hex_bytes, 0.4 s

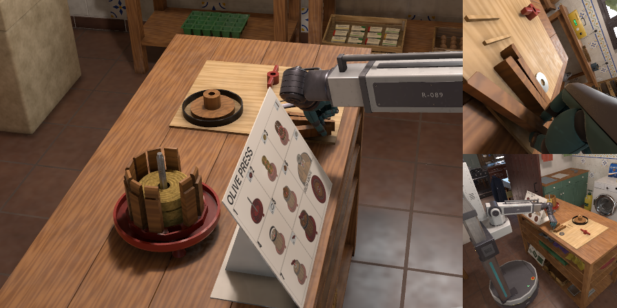R 188 1103 1629, 33 94 -9, 25 0 97, 0, tips 15 41 122, 16 62 122, 7 33 74, -8 29 66, -17 31 58. Base. Camera 1137, -3 58 81, 100 5 0

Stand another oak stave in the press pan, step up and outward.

8338034F5800800800FFF800800800800800800800800800800800800800800800800800800
